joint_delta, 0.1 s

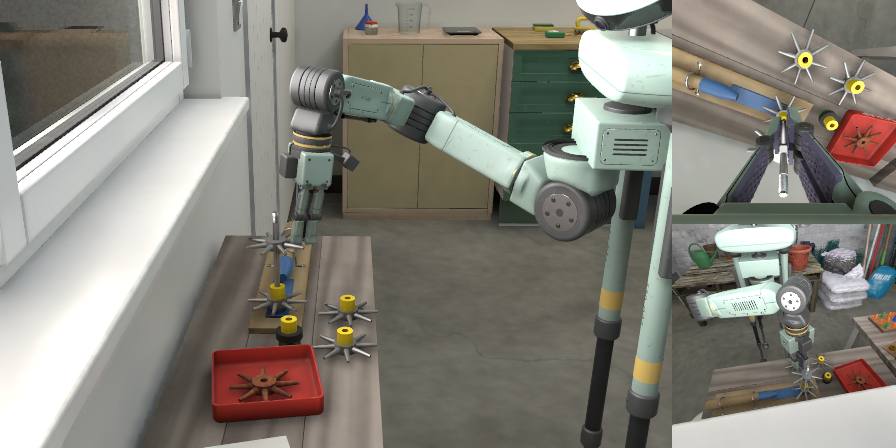R joints 38 107 -70 100 -74 100 -140, 700 133 152, 11 5 -99, -45 89 0, 6. Torso joints 514. Base. Camera 521 1411 644, 9 -93 -35, -100 -9 0

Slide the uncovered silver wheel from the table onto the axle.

R508476478530476476509494
